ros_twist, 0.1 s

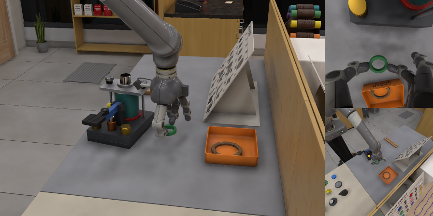R 685 163 59, 2 5 -100, 26 96 5, 43, tips 0 -35 158, 30 96 176, 0 31 160, -30 96 176. Base. Camera 812 -893 625, -12 90 -42, 99 13 -2

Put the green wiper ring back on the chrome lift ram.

twist: {linear: {x: -0.061, y: 0.059, z: 0.186}, angular: {x: 0.00, y: 0.00, z: 0.00}}
gripper: {position: 0.028}
thumb: {thumb_x: 0.000, thumb_y: 0.000, thumb_z: 0.000}
index: {index_x: 0.000, index_y: 0.000, index_z: 0.000}
middle: {middle_x: 0.000, middle_y: 0.000, middle_z: 0.000}
ring: {ring_x: 0.000, ring_y: 0.000, ring_z: 0.000}
cmd_vel: {linear: {x: 0.000, y: 0.000}, angular: {z: 0.00}}
